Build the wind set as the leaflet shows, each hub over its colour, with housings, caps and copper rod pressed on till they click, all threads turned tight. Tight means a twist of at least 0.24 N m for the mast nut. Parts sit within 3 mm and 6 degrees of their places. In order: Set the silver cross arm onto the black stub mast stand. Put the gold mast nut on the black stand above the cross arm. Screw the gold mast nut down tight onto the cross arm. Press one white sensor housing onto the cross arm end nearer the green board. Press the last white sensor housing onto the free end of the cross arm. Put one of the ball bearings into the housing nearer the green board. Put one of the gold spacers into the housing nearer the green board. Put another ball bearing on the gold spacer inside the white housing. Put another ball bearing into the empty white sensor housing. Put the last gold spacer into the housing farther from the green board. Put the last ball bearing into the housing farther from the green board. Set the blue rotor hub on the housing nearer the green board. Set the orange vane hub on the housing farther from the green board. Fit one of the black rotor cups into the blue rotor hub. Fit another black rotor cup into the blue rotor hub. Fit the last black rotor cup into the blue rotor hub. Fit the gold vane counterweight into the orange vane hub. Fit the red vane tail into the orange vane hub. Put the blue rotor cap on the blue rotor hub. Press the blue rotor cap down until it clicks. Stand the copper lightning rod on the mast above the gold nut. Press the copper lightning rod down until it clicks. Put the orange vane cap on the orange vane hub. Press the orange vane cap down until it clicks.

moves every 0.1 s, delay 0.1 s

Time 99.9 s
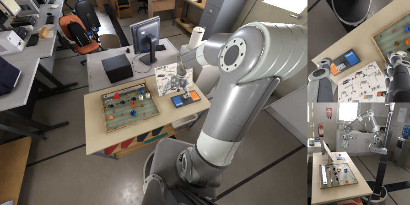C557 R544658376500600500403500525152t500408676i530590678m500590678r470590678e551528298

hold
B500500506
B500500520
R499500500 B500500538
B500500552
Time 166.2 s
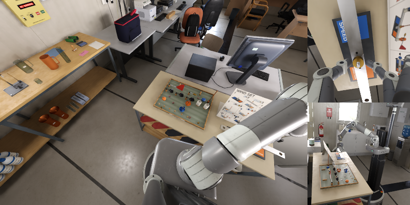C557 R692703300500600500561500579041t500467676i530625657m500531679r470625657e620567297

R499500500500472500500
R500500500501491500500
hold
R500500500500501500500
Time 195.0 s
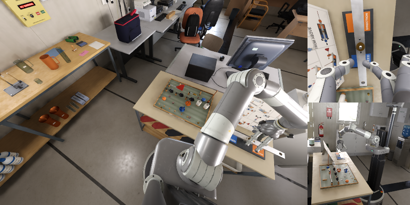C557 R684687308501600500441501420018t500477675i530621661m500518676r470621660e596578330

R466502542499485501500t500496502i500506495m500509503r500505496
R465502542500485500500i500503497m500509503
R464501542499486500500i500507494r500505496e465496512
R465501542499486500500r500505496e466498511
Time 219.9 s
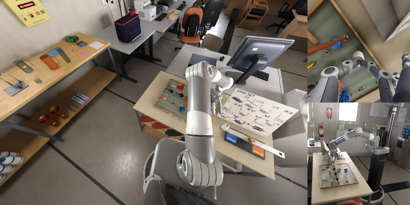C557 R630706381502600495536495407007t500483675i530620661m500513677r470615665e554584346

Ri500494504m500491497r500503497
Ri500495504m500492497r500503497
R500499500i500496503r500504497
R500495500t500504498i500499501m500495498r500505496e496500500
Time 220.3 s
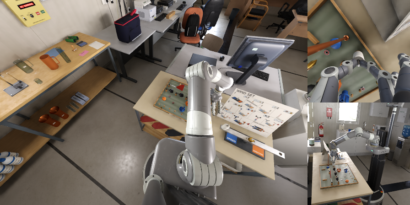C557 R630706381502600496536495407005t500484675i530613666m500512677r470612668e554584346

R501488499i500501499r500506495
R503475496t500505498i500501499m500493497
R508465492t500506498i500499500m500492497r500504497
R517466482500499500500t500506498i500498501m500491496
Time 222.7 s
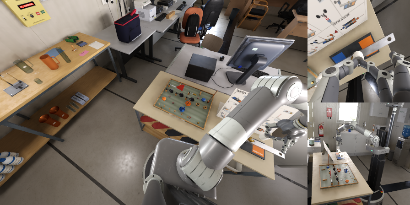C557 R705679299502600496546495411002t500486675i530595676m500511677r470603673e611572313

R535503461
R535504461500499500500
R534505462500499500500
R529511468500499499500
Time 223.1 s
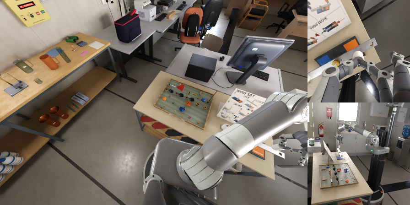C557 R721681282502600495548495412002t500486675i530595676m500511677r470603673e625580300

R523517475500499499500
R514516484500499499500
R508511491
R503505497
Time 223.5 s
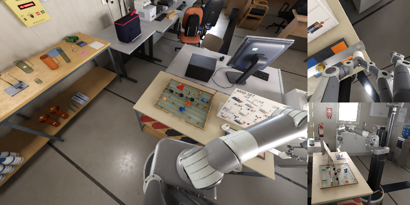C557 R729687272502600495550495413002t500486675i530595676m500511677r470603673e634590289

hold
hold
hold
hold
R500499500
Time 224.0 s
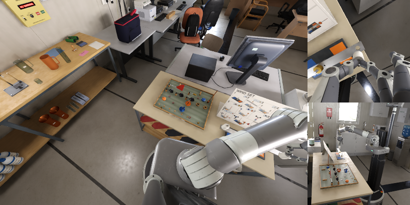C557 R730688271503600495549495413002t500486675i530595676m500511677r470603673e634591289

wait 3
R502499502
R506499504501500500500
R510500506501500501500
R513501507
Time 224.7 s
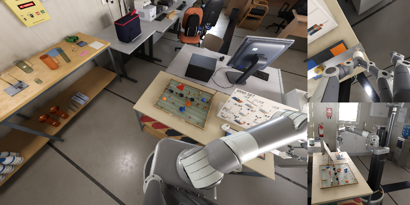C557 R732688272503600496549495413002t500486675i530595676m500511677r470603673e635593288

R510503506
R505504503501500500500
hold
hold
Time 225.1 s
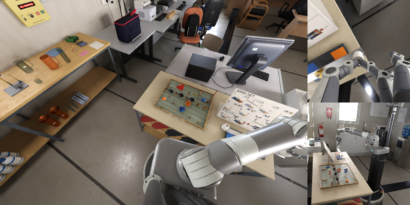C557 R736689275501600497549496413002t500486675i530595676m500511677r470603673e638599283

hold
hold
R500500500
hold
R500502500
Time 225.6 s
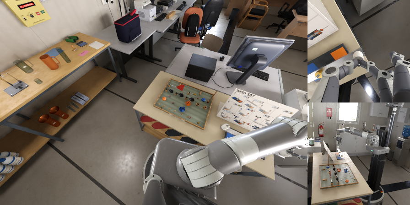C557 R736689275502600497550497413002t500486675i530595676m500511677r470603673e638600283

R499503500
R499503500
R500504500
R500505500
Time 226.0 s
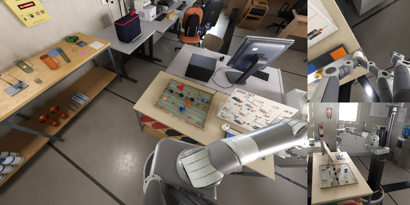C557 R736691275502600497550497413002t500486675i530595676m500511677r470603673e638600283

R500505500
R500505500
R499504500
hold
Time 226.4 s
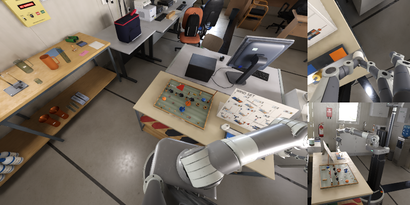C557 R736693275502600497550497413002t500486675i530595676m500511677r470603673e639601283

R500500500
Rt500514494i500499500m500476488
hold
hold
hold
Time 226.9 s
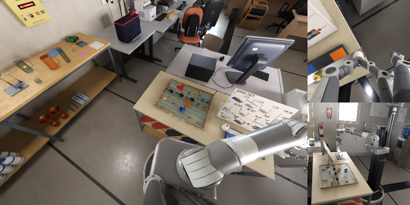C557 R736693275502600497550497413002t500486675i530594677m500511677r470603673e638601283

hold
R500503500
R500507500
R500510499
R500512499
R500515499
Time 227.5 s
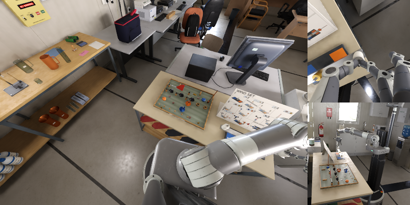C557 R736693275502600497550497413001t500487675i530594677m500511677r470603673e639602283

R500516499
R500518499
R500519499
hold
R500518498
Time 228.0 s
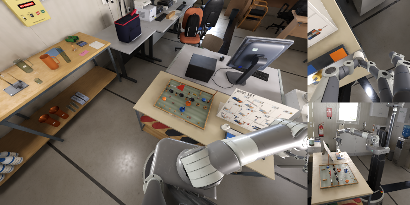C557 R737693275502600498550497413001t500487674i530594677m500512677r470603673e640602282

R500513498
R500507498
R500502499
R500499499
R500498499t500514494m500477489
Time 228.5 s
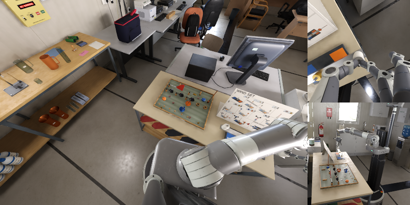C557 R736693275501600498550497413002t500486675i530594677m500511677r470603673e639602283

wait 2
Rt500508497m500488495r500503498
Rt500501500m500499500r500501500
Rt500498500m500501500
Rt500497500m500503500
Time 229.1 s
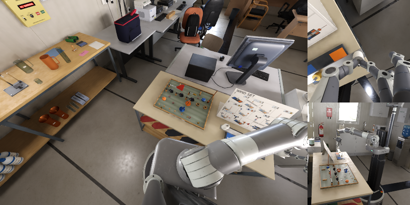C557 R736693275502600497550497413003t500485675i530594677m500512677r470602674e638601283

R500500500t500497499m500503499
Rt500494500i500509496m500507500r500506496
Rt500494500i500519490r500513491
Ri500523486m500506501r500516488
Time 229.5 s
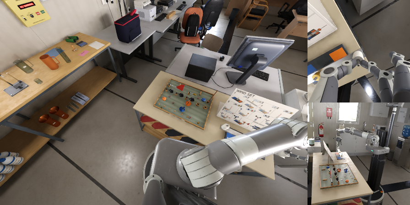C557 R736693275502600497550496413011t500481675i530596676m500515677r470604673e639601283

Ri500519487r500514489
Ri500511491r500510492
Ri500507494r500506495
Ri500504496r500503497
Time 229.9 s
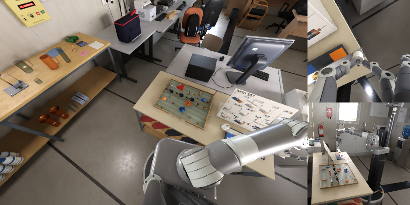C557 R736693275502600497550497413021t500477676i530620661m500521678r470621660e639601283

Rr500501499
Ri500502498r500503498
R500498500r500505496
R500494500r500502498
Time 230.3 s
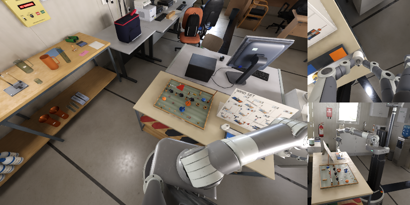C557 R736693275502600497550497413021t500477676i530624658m500521678r470622659e639601283

R499487500
R499481500
R500480500r500502498
R500485500
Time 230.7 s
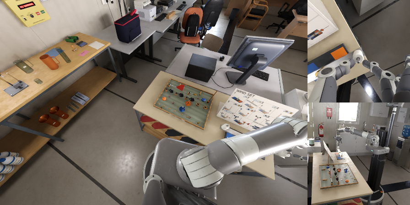C557 R736687275502600497550496413021t500477676i530624657m500521678r470622659e638598283

R500491500
hold
hold
hold
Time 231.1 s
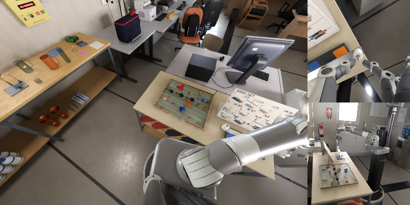C557 R736683275502600497550496413021t500477676i530624657m500521678r470622659e638596283

Rt500499501m500501501
Rt500490504m500511503
Rt500468507m500532506
Rt500445504m500554503
Rt500445498m500557497
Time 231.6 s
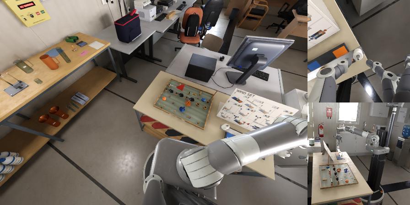C557 R736683275502600497550497413057t500460681i530624657m500540683r470622659e638596283

Rt500457493m500540494
Rt500475493
hold
hold
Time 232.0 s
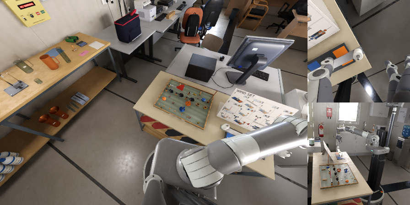C557 R736683275502600497550497413152t500411677i530624657m500589679r470622659e638596283

R500494500t500502499m500497499
R499486500500499500500t500511500m500489500
R493476504500495500500m500489500
R485469510499490500500t500510499m500489499
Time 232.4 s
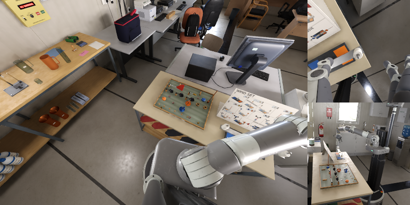C557 R735679275502600497551497414144t500415677i530624657m500582679r470622659e637595283

R474473518499482501500t500508499m500490499
R463484524499474501500t500507499m500489499r500502498
R458497527499470501500t500506500m500488500
R456504529498470502500t500507500m500487501e469468526
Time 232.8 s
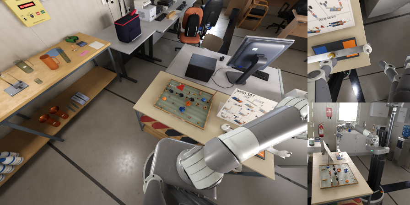C557 R723670283503600497575496434121t500425676i530624657m500569678r470622659e628577293

R456508529498470502500t500507500m500487501r500503497
R457508529499470502500t500508500m500488500
R457507527499470502500t500508500m500489500
R457507527498470502500t500509500m500489496
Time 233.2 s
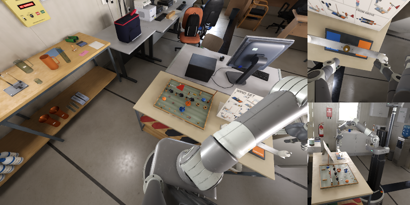C557 R703673296503600496597496475098t500432676i530624657m500554678r470621660e614563301

R457508529498470502500t500510500m500488491
R457508529499470503500t500510500m500488486
R458508528499470503500t500510500m500488486
R458508527499470502500t500510499m500489490
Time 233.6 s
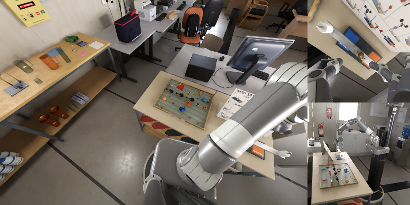C557 R684677308502600495597499522072t500442676i530624657m500538667r470621660e603553304

R457508528499470502500t500509497m500490495
R457508528499470502500t500511490m500491498
R457508528499470502500t500512486m500493500
R457508528499471502500t500512485m500495500
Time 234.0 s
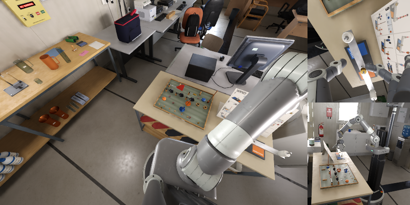C557 R665681321502600495576502564047t500455671i530624657m500526660r470621660e594546305

R458507528499471502500t500511489m500495500
R458508528499470502500t500508495m500496500
R458508528499470503500t500507499
R457508528499470503500t500506501e485498508
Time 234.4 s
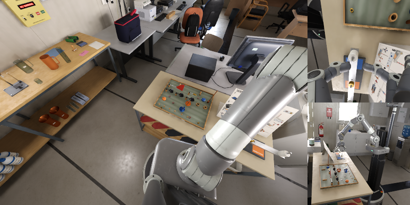C557 R646684333502600494539504592029t500468657i530624657m500520660r470621660e586542306

R457508529499470502500t500507501e484498509
R457508529499470502500
R457508528499471502500t500505500
R458508527499471502500t500500499m500498499
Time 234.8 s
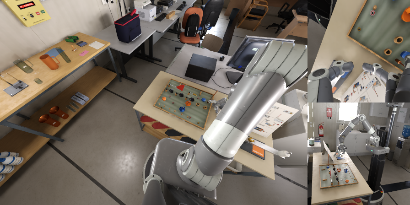C557 R627688345502600493493507600022t500475658i530624657m500520660r470621660e580542309

R458508528499470502500t500503498i500497503m500493497r500501499
R457508528500470503500t500501499i500500501m500498499r500503497
R457508528500470503500t500504499i500496504m500495498r500501499
R458507528499470503500t500502501i500501499m500504502r500505496
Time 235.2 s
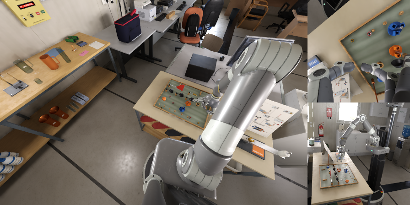C557 R608691358502600493449507586016t500477657i530624658m500516658r470620661e575543313

R457508528499470502500
R457508528500470502500
R457508528500470503500i500504496
R458508528499470503500
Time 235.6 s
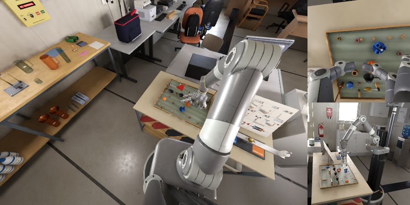C557 R589695370502600492415506553017t500479658i530622660m500519660r470624657e571546319

R458508529499470503500
R457508528500470503500i500504496
R457508527500470503500i500503497e486515516
R458509527500471502500e486517517
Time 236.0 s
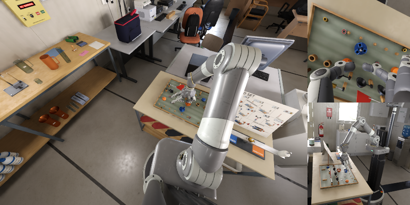C557 R570698383501600492400502509018t500479658i530622660m500519660r470625657e567552326

R459514527500472502500e489521519
R463520525500474503500
R474528517500481502500i500503497
R485533509500490501500
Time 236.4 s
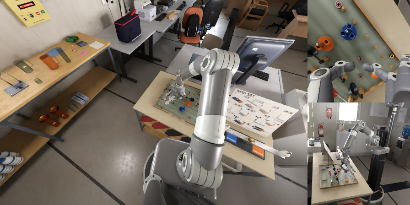C557 R553706394501600491405499468018t500479658i530621660m500519660r470625657e561561334

R494527504500496501500
R499517501i500503497
R501508500
Ri500503497
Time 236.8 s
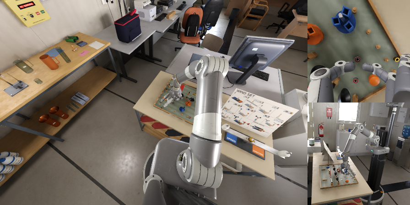C557 R550716395501600490407498462018t500479658i530619662m500519660r470625657e560571340

Ri500503497
Ri500503497
Ri500503497
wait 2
R500503500
R501508500501500499500i500506495
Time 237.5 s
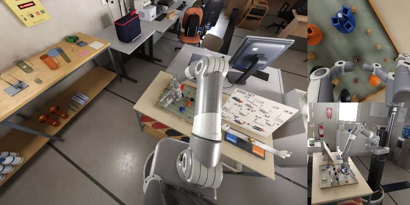C557 R551716395501600491407498462018t500479658i530616665m500519660r470625657e561571340

R501514500
R501517499
R502514499i500505496
R501509500i500505496
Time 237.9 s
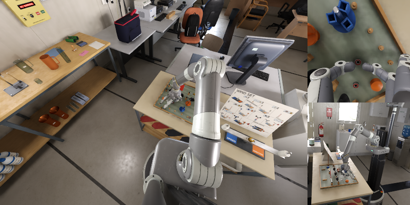C557 R551722395502600492407499462018t500479658i530618663m500519660r470625657e560575342

R500504500i500505496
R500501500i500504496
hold
hold
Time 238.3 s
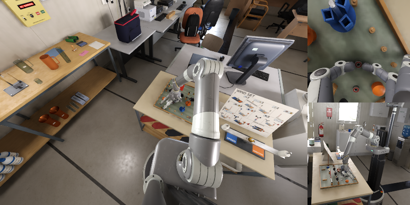C557 R551724395502600492407499462018t500479658i530623659m500519660r470625657e560576343

Rt500505500m500495500
hold
Rt500505500m500495500
Rt500500499m500498499
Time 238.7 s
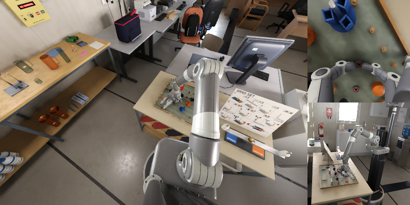C557 R551724395502600492407499462013t500481658i530624657m500517661r470625657e560576343

Rt500501498i500496503m500495497r500497503
Rt500503497i500493506m500494496r500493506
Ri500492506r500493506
R500500500t500504498i500492506m500494497r500492506
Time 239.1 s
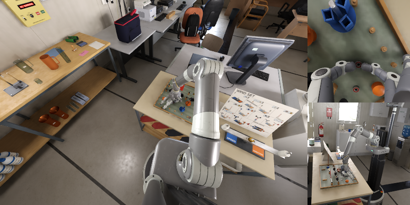C557 R551724395502600492407499462013t500481658i530620661m500517660r470621661e560576343

Ri500492506r500492506
Ri500492505r500492506
Ri500492505r500492505
R501497500i500492505r500492505
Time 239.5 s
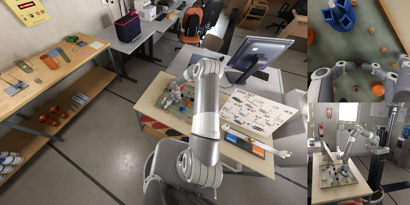C557 R551724395502600492407499462013t500481658i530610668m500517660r470615665e560576343

R501492500i500492505r500492505
R502483499500501500500i500492504r500492505
R504471496i500492504r500492505
R513466491500503500500i500493504r500492505
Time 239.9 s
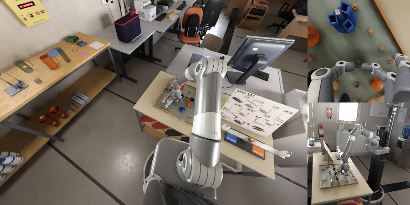C557 R552719395502600492407498463013t500481658i530601673m500517660r470606671e561573341

R525468483500506500500
R535475476500508501500
R539481473500508501500
R541484472500508501500
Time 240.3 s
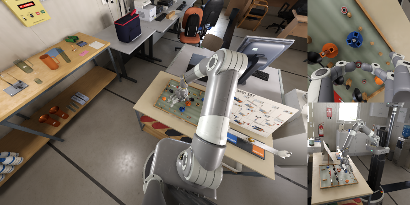C557 R564706387500600493404498472013t500481658i530595676m500517660r470599675e567560332

R541486472500509501500
R541487472499509501500
R542487472499509501500
R542486472500509501500e516485478
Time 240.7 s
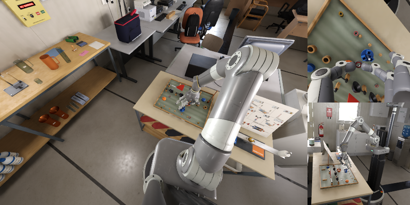C557 R582700375498600493401497485013t500481658i530595676m500517660r470599675e577552322

R541486471500509500500e514486477
R541486472499509500500e516489477
R542487472499509501500e517490477
R542486472500509501500
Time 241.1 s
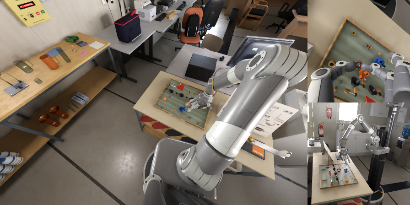C557 R600693362496600494400496499013t500481658i530595676m500517660r470599675e585546311

R541487471499509501500
R541486472499509501500
R542486473499509501500
R542486472500509501500
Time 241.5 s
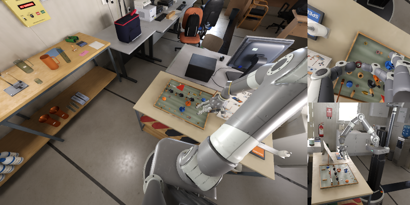C557 R619688350493600494401494513013t500481658i530595676m500516660r470599675e592542301

R542487471500509501500
R542489471499509500500
R542492472499509500500
R537501475499508501500
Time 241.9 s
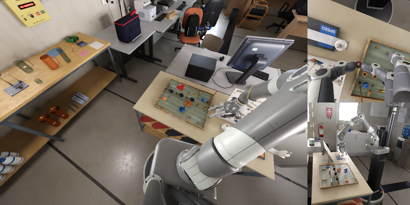C557 R637682337491599495404493526013t500481658i530595676m500516660r470599675e597541292

R531513479499506501500
R523519485500504500500
R513516491500503500500
R505509496
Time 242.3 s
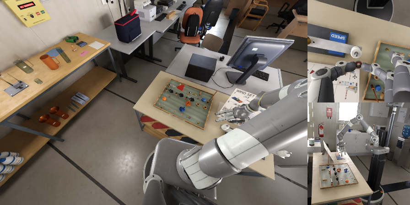C557 R649687329489599495406492534013t500481658i530595676m500516660r470599675e605545289

R501503499
hold
R500500500
hold
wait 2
